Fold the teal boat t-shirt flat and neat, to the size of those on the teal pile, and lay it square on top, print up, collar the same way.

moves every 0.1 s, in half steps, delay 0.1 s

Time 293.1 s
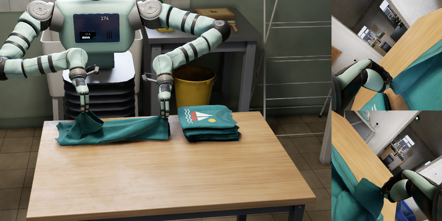C526 R433693645505598480525479406000t513538602i517546605m503546604e351667677 L505701654503598478487522597000t512465603i517453605m504456603e559642728

R503448467506506501500 L500468496506500501500
R502458469506506501500 L500474496507500500500
R503470472506504501500 L499480495507500500500
R501482475504504500500 L498490492506500501500
R501496479504502500500 L498502487508500502500
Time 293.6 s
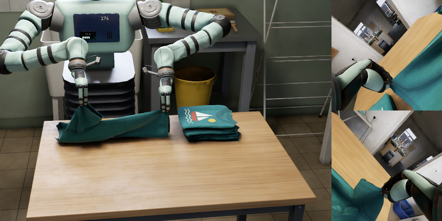C526 R434681635502599486520486403000t513538602i517546605m503546604e356659672 L505694652503599485487515598000t512465603i517453605m504456603e559637727

R501504482504502500500 L501510482509500501500
R500510484506502501500 L503518476509500501500
R500512484 L501522475509500501500
R502514485504500500500 L503524476509500501500
R501514487506502501500 L503524476509500501500
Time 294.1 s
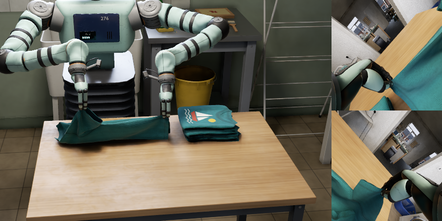C526 R435683629501600491519491402000t513538602i517546605m503546604e358658671 L506699646501600494487506599000t512465603i517453605m504456603e556639722

R499512486506502501500 L501522475506500501500
R499512486504502500500 L503520476506500501500
R501514487504502500500 L502522478509500501500
R501514487504500500500 L503524476509500501500
R499514486504500500500 L502524473507500500500
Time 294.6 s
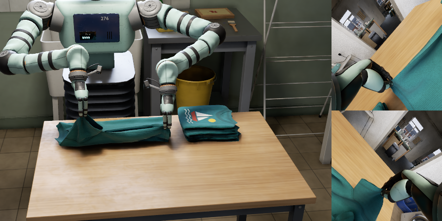C526 R435688625500600497517497402000t513538602i517546605m503546604e361659671 L507706639500600502487498599000t512465603i517453605m504456603e552643716

R499510490504502500500 L500516481504500500500
R498502496
R499498502 L499498502500500500500
hold
hold
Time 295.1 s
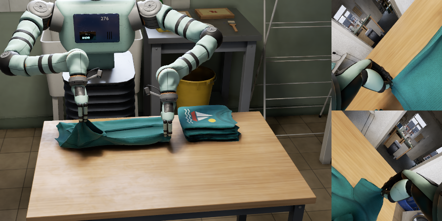C526 R436691622500600500516500401000t513538602i517546605m503546604e362660671 L507711635499600507487493599000t512465603i517453605m504456603e550645713

hold
hold
hold
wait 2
R497496510496500500500 L500492512494500499500
R494496518491500499500 L499488521485500498500e515494518
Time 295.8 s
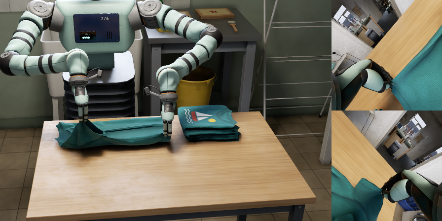C526 R436691623500600500517500401000t513538602i517546605m503546604e362660671 L507710636500600506487494599000t512465603i517453605m504456603e550645713

R493496524491498499500 L499488525483500497500
R493496524492498498500 L496490526485500498500
R495498525492498498500 L496494523487500499500
R494500526492498498500e485504505 L498496520488500497500
R493504528494498499500 L498498520489500498500
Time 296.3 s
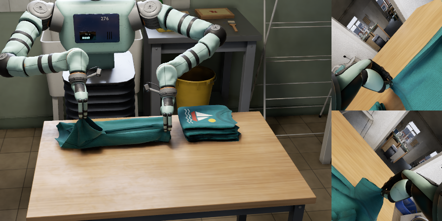C526 R435691629501600491518491402000t513538602i517546605m503546604e358662672 L507709641501600492487509599000t512465603i517453605m504456603e554645719

R494512529494496499500 L498500520489500498500
R495520532494494499500 L498506520489500498500
R493524535494494499500 L498510520491500499500
R492530537494494499500 L496510519491500499500
R492534537494494499500 L497510517491500499500
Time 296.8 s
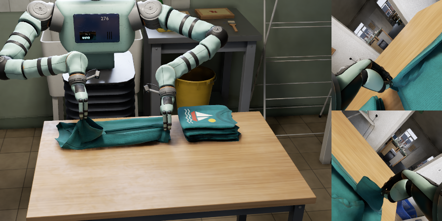C526 R433696637503599485522484404000t513538602i517546605m503546604e353666676 L507711646503598482487518597000t512465603i517453605m504456603e556648724

R495534536494494499500 L497512517492500498500
R496532535494494499500 L497510517492500498500
R494528534494494499500 L495508516491500499500
R494526534494496499500 L495508516493500500500
R493526535495496497500e485514517 L498508515494500499500
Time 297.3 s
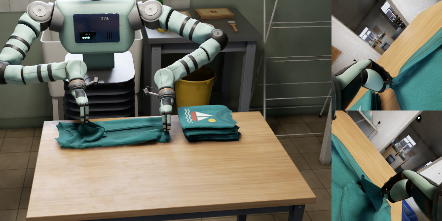C526 R432706646505598479527478406000t513538602i517546605m503546604e348674681 L506714650504596474487526596000t512464603i517453605m504456603e557652727

R492526533495496497500 L498508515492500498500
R492526533494496499500 L495508516494500499500
R494524534496496500500 L496508514494500499500
R494520529496496500500 L498506515494500499500
R495518527497494498500 L498506515494500499500
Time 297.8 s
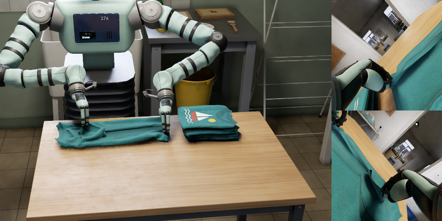C526 R430713655508596474531473409000t513538602i517546605m503546604e345679686 L506717653505595468488532594000t512464603i517453605m504456603e557656731

R495516527497494498500 L496506514494500499500
R494512526497496498500 L495506516496500500500
R495510525498496499500e491502507 L497506517496500500500
R497508521498496499500 L497504517496500500500
R497502512 L498500511
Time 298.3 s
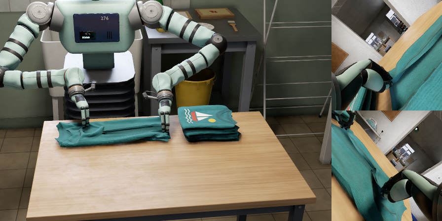C526 R429718661510595472534470411000t513538602i517546605m503546604e342681690 L505719657505593463488537592000t512464603i517453605m504456603e558659734

hold
R499498502 L499498502
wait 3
R500498500
hold
hold
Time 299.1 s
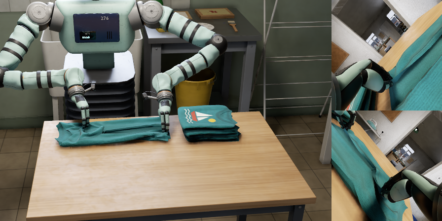C526 R429718662511595472535470411000t513538602i517546605m503546604e341682691 L505720658505593463488537592000t512464603i517453605m504456603e558660735

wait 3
R498498508502500501500 L499498506503500499500
R497498517503500502500 L498498511506500501500
R497498517503500502500 L498496511508500502500
R498498515505500503500 L497496510509500501500
R498498515508500502500 L497496510509500501500
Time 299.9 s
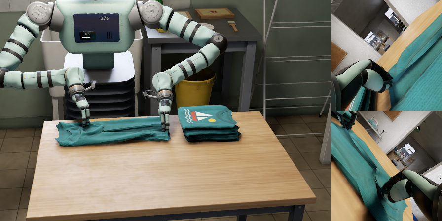C526 R429718664510596473535472411000t513538602i517546605m503546604e342683692 L505720659505594467487534593000t512464603i517453605m504456603e558659735

R497498512508500502500 L498496508511500502500e502484489
R497496510508500502500t501506497i500494497m500499499 L498496508511500502500t502492497i500508497m500500501
R498494508510500503500t500497500i500500499m500502500 L498494508513500501500t501501500i500501499m500496502
R499494506511500504500t500490502i500505501m500506501 L499494506515500502500t501508501i501496500m499493502
R500494507513500505500m500505501e507490488 L499494506517500503500t501507502m499495502
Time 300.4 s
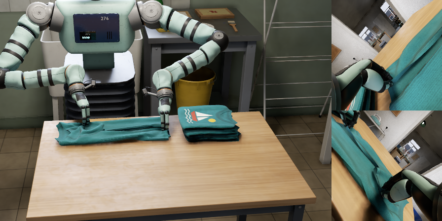C526 R429718667507598481536480409000t513537602i518546604m503546604e342684692 L505720662504597477487523596000t512465603i517453605m504455604e559655733

R499494506513500505500t500487502i500509501m500507501 L498494508515500502500t501511501i500492500m500493500
R499496506513500505500t500495501i500504500m500503500 L498494508513500501500t500505501i500496500m500497500
R499496506513500505500t500492500i500507500m500507500 L498494508513500501500t500508500i500493500m500493500
R499494506513500505500t500499500i500501500m500502500 L498494508511500502500t500502500i500498500m500498500
R498492508511500504500t500494500i500506500m500507500 L497494510509500501500t500507500i500493500m500493500
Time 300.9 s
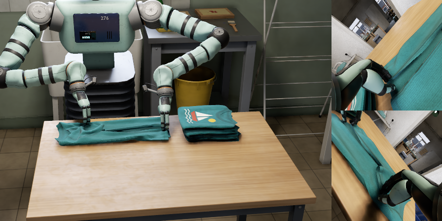C526 R429718669502600494536494407017t513525605i517554605m503554605e344682689 L505719664502600491487509599016t513475605i518446605m503447605e559651731

R499490506508498502500t500498500i500502500m500502500 L498492508509502501500t500502500i500498500m500498500
R498486503503498502500t500493500i500507500m500506500 L499484506507502500500t500507500i500493500m500493500
R499480502502498501500t500498500i500501500m500501500 L499476506504502500500t500502500i500499500m500498500
R499472502500496500500t500495500i500504500m500504500 L498470503504504500500t500505500i500496500m500495500
R499468502500494500500 L499466502504506500500t500503500
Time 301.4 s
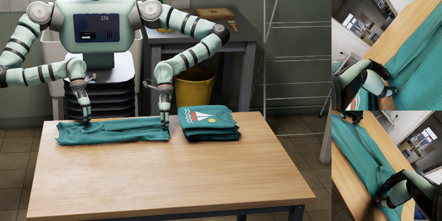C526 R428715670499600500538501407030t513518605i518561606m503561605e345680687 L504716666501600498488502599030t513482605i518439605m503440605e559647730

R499470502500492500500 L499468502502508501500
R498472499500492500500 L498470499500508500500
R500470496500490500500 L498472499500510500500
R503470495500488500500 L499470497500512500500
R502472492500488500500 L500470496500512500500
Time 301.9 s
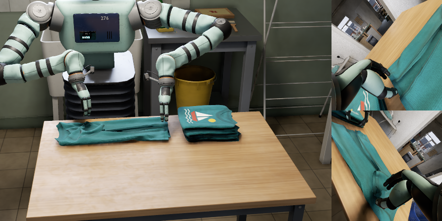C526 R429707670499600500545501411035t513516604i518563606m503563605e345676684 L504709666501600500496500600035t512485605i518437605m503437605e560641732

R501474491500488500500 L500474496500512500500
R500482496500492500500 L499482497500508500500
hold
hold
hold
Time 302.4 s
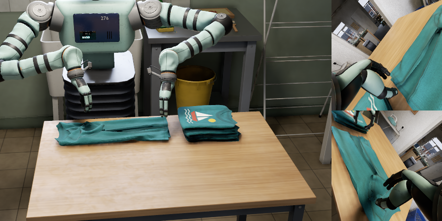C526 R429702668499600500552501415035t513515604i518563606m503563605e344672682 L505704664500600500504500600035t512485605i518437605m503437605e561637733

R499498502498488499500t500498500i500503500m500503500 L481496493500514500500t500502500i500497500m500498500
R499498502498478499500i500502500m500502500 L462494482500526500500
R499498502501476498500t500496500i500504500m500504500 L457494479500528500500t500504500i500496500m500496500e485504466
R499498502501474498500t500498500i500502500m500502500 L457496479500528500500t500502500i500498500m500498500
R498498503500474500500t500495500i500505500m500505500 L457496479500528500500t500505500i500496500m500496500
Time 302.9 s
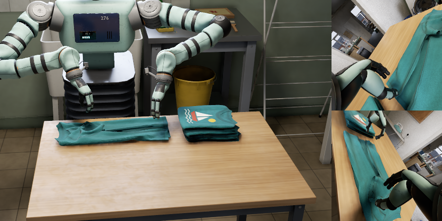C526 R429703668499600500565500424040t512513604i518566606m503566605e341671683 L497703660501600500522500598041t512487605i518434605m503434605e559638728

R500498504500474500500t500498500i500502500m500502500 L456494481499528502500t500502500i500498500m500498500
R501498503500474500500t500495500i500505500m500505500 L455494482499528502500t500505500i500495500m500495500
R499500502500476500500t500498500i500502500m500502500 L455496482500528500500t500502500i500498500m500498500
R499500502500476500500t500494500i500505500m500505500 L454498484500528500500t501506500i500495500m500495500
R499500502501474498500t500498500i500502500m500502500 L454496484497528501500t501502500i500498500m500498500
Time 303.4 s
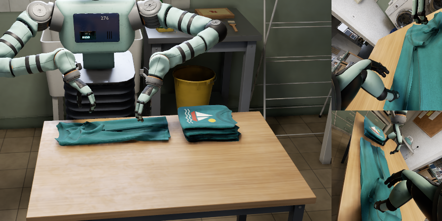C526 R430703668499600500581501442050t512509605i518571606m503571605e337669684 L485703654501600500548499588049t512491605i518429605m503429605e554640719

R499500502501474498500t500494500i500505500m500505500 L454496484497528501500t500506500i500495500m500495500
R501500503500474500500t501497500i500502500m500502500 L451496485500528500500t500502500i500498500m500498500
R501500503500474500500t501495500i500505500m500505500 L449498484500530500500t500505500i500496500m500495500
R498502503500472500500i500503500m500503500 L446500484499532502500t500503500m500497500
R498504503500468500500t500496500i500505500m500504500 L440500483499534502500t500504500i500496500m500496500
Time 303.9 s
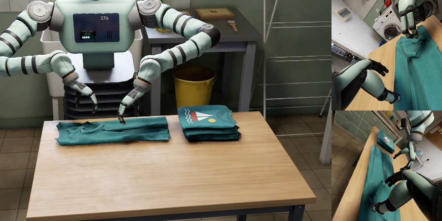C526 R430704668499600500594501465061t513503605i518576606m503576605e335666684 L471703649500600500571500571060t513497605i518424605m503424605e547642709

R501504503501466498500i500503500 L435502484499536502500
R501504503499466497500t500496500i500503500m500504500 L433506483499536502500t500503500i500497500m500498500
R498506503498466499500t500497500i500502500 L435508484499536502500t500503500i500497500m500497500
R498508503500468500500t500497500i500503500m500504500 L436508485498534503500
R501508503501470498500t500497500i500503500 L440510488498532503500t500502500i500498500m500497500
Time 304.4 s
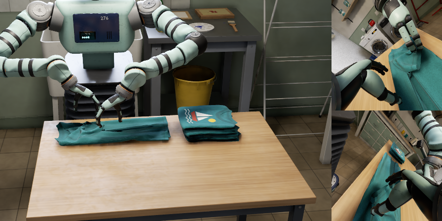C526 R429706669500600499600500497071t513497605i518581606m503581605e335664683 L453706644499600500590501543069t512502605i518420605m503420605e534646697

R502510504501474498500t500497500i500503500m500503500 L448512490497528501500
R500510504500478500500t500497500i500503500m500503500 L456512492497522501500t500502500i500498500m500498500
R500510504500486500500t500498500m500503500 L470512496499516502500
R501512503500492500500 L482512499499510502500
R501516503t500499500 L493516500
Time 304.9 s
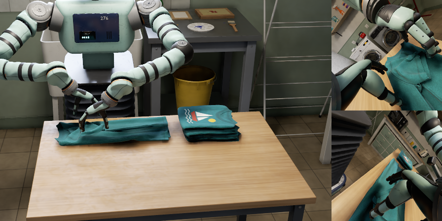C526 R430710669501600500599499517080t513493604i518586605m503585605e337665683 L441710641497600500598503522075t512504605i518417605m503417605e521653691

R501520503500498500500 L499520502
R501522503 L501522503
R502524501 L501524503
R500522500 L501522503e493510500
R499520502 L501518503
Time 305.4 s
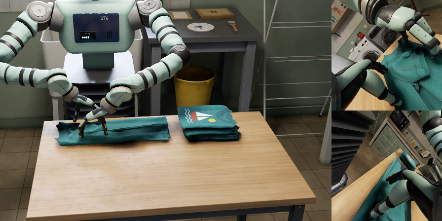C526 R430717669501600500598499519081t513492604i518585606m503586605e338669684 L440717641497600499598503521075t512505605i518417605m503417605e518657691

R501516503 L499514502
R501510503 L501510503
R501508503 L502508501
R501506503 L502508501
R499504502 L501504503
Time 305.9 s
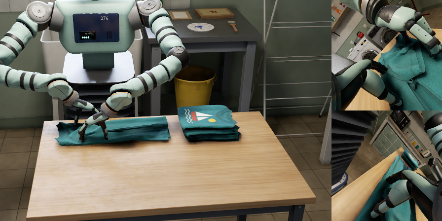C526 R430721669501600500598499519081t513492604i518585606m503586605e338672685 L440721641497600499598503521075t512505605i518417605m503417605e517659692

R499502502 L501502503
Li499500500
Rm501500500
Ri500501499
Ri500502499
Lt501500500
hold
Ri500503499 Lt501501500m500499500
R501498503i500504498m500501500 L500500500
R500498504 L499500497t501502500i500499500m500498500
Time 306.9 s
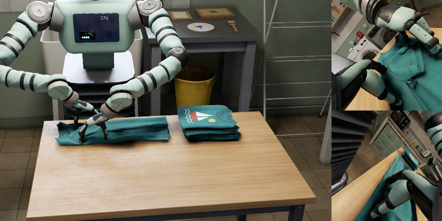C526 R430722669502600500598498518081t513492604i518584606m504586605e338672686 L440721641497600499598503521076t513505605i517416605m503417605e517660692

R499498506500502500500 L499500495
R499498506t501500500i501505498m500501500 L500500493t500502500i500498500m500498500
R499498506499502502500 L501500494t499502499i500498500
R500500507i501505497 L501500494t498502499i500498500m500498500
R501498505500502500500t501499500i501505498 L500498496
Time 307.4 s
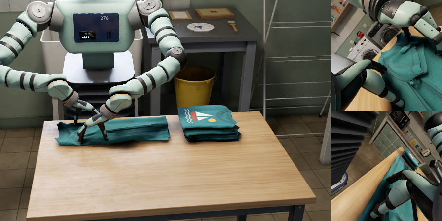C526 R429722670501600500599499517081t513492604i518586605m503588605e337672686 L440721639497600499598503521081t515508604i518414605m503415605e516660691

R500498504i500505498 L500498496t497501500i500498500m501497500
R499498506i500502499 L499498495t497501500
R499498506500502500500t500499500i500501500m500501500 L499498495498498499500m500497500
R499498506 L500498496
R500498507 L500498496500500500500t498501499
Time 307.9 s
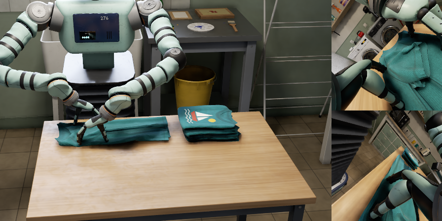C526 R429722671501600500599499515081t513491604i518586605m503588605e337672687 L440722637497600499598503522081t513510603i518412604m504412605e514660691

R500498507500502500500 L499498495
R499498506 L499498495
Rt501500500 Lt499500500
Rm501499500
Lt500499501
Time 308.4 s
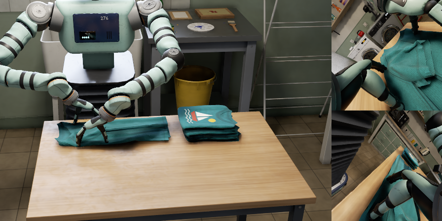C526 R429722672501600500599499514081t513491604i518588605m503589605e336673687 L440722636498600499598503522081t512512603i518412604m503411605e512660690

Lt500498501
hold
Lt500498500
L503498502
R503498502 Lt501499500m500501500
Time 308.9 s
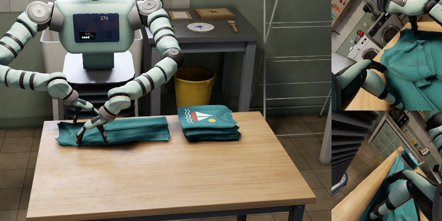C526 R429722672501600500599499514081t513490603i518588605m504589605e336673687 L440722636498600499598503522081t512510603i518412604m503411605e513660690

hold
R501498503
Lt500499500
Rt500501500 Lt500498500
Rm500499501
L501498503t500497501
Lt500497501
hold
Lt500496501
hold
Lt500496501
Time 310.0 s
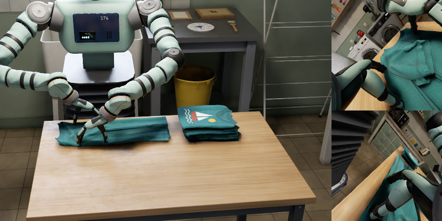C526 R429722672501600500599499514081t513491603i518588605m504588606e336673687 L440722636498600499598502522081t513507604i518412604m503411605e513660690

Rm500500499
Rt500501500 Lt500498500
Rt500502500
hold
Rt500502500
Rt501503500
hold
Rm500500501
Rt500501500
Rt500502501
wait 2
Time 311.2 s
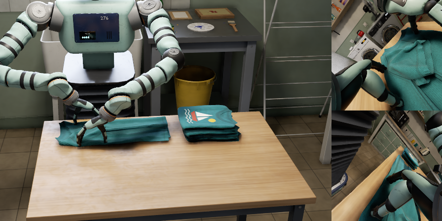C526 R429722672501600500599499514080t513495603i518588605m503588606e336673687 L440722636498600499598502522081t513506604i518412604m503411605e513660690

Rt500501500
Rt500500499 Lt501499500
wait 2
Rt500501501
Rt500501501
Lt500499500
Rm500500499
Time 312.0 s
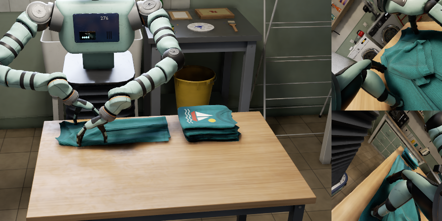C526 R429722672501600500599499514080t513495604i518588605m503588606e336673687 L440722636498600499598502522081t513506603i518412604m503411605e513660690

hold
Rt500500499
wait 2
Rt500501501
Rm501500501
hold
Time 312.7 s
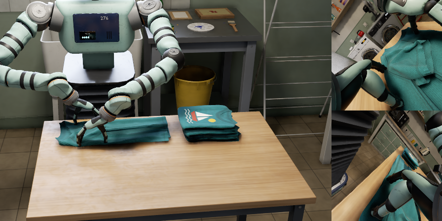C526 R429722672501600500599499514080t513495603i518588605m503588605e336673687 L440722636498600499598502522081t513506603i518412604m503411605e513660690

Rt500500499
hold
hold
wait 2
Rm500499500
Rt500497501
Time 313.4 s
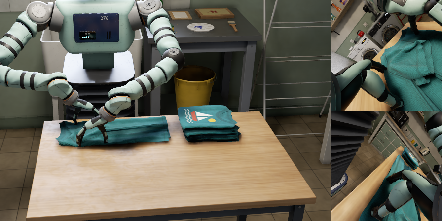C526 R429722672501600500599499514080t513495603i518588605m504588605e336673687 L440722636498600499598502522081t513506603i518412604m503411605e513660690

Rt500496501
hold
Rt500498500
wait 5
Rm499500500
Rt499499499
hold
Rt499500499
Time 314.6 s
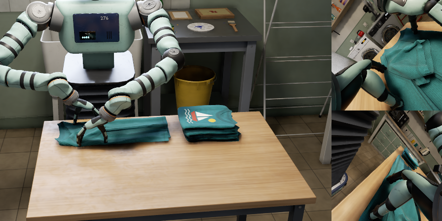C526 R429722672501600500599499514081t513491603i518588605m503588605e336673687 L440722636498600499598502522081t513506603i518412604m503411605e513660690

Rt500500501
hold
Rm501500500
hold
hold
hold
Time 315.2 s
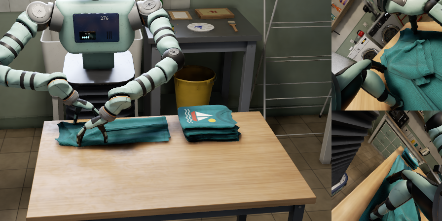C526 R429722672501600500599499514081t513491604i518588605m504588605e336673687 L440722636498600499598502522081t513506603i518412604m503411605e513660690

hold
Rt501500500
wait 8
Rt500500499
hold
hold
Rt500501500
Rt500500501 Lt500498500
hold
Lt500499500
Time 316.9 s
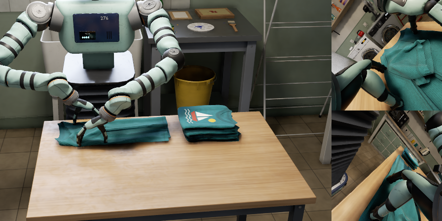C526 R429722672501600500599499514081t513491603i518588605m504588605e336673687 L440722636498600499598502522081t513506603i518412604m503411605e513660690

hold
Rm499500500
hold
hold
hold
Rt500499500
Rm501500500
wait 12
Lt499499500
hold
hold
hold
hold
Rt500501500
hold
Lt500499500
R499490502 L501490503
R501480503 L501480503
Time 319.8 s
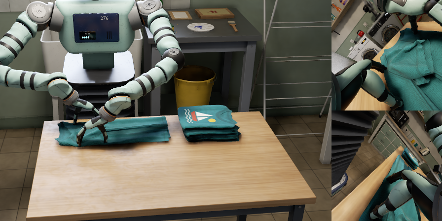C526 R429722672501600500599499514081t513491604i518588605m504588605e336673687 L440722636498600499598502522081t513506603i518412604m503411605e513660690

R501474503 L499474502t500501501
R499474502t500499500 L499474502t500504501
R501476503 L501474503
R503476502t500502501i500498501m500498500 L502476504t500500501i500503501m500503500
R508476502t500506501m500499500 L507476504
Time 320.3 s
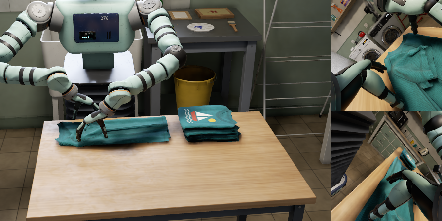C526 R429715672501600500599499514081t513490604i518588605m504588605e335669686 L440716636498600499598503522081t513509604i518412604m503411605e514657690

R517478503t500511502i500495501m500498500 L516476505t500496501i500505501m500501500
R532476505t500504500i500498500m500496500 L532476509501502498500t500496501
R548476510t500502500i500498500m500495500 L546474513t500495501i500504501m500502500
R559476510499502502500t500501499i500501499m500495500 L557476518500504500500t499500500i500501500m500501500
R569476509t500503500i500501499m500495500 L567478521501504498500t500497500i500504500m500506500e550482521
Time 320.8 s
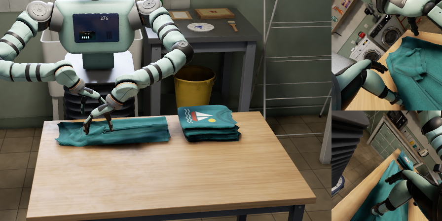C526 R437710673501600500599499514071t513498605i518580607m504583605e341667681 L448709638498600499598502521075t513504605i518418606m503414605e521654692

R575478510t500504500i500496498m500495500 L569478520501504498500m500510500
R577480511t500505500m500495500 L572482520501504498500t500496500i500504500m500506500
R574486512i500509498m500495500 L569486520501504498500t500492499i500503500m500505500
R570490511499500502500t500504500m500495500 L565490520t500491500i500504500m500505500
R567492509t500504500m500495500 L561494518503502499500
